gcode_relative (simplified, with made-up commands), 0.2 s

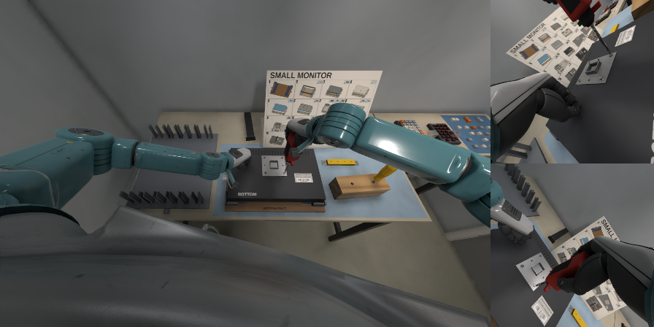R 463 -40 229, 5 -7 -100, 86 51 1, 35, tips 20 21 124, 20 72 125, 3 71 125. L 446 116 67, 19 -9 -98, -90 38 -21, 0, tips 14 -44 123, 22 -51 126, 4 -50 125. Base. Head 16 58. Camera 97 19 663, 51 14 -85, 27 -96 0

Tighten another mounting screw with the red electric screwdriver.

T1 G91 G1 X0.0 Y0.0 Z0.0 A0.0 B0.0 C0.0 S20.2
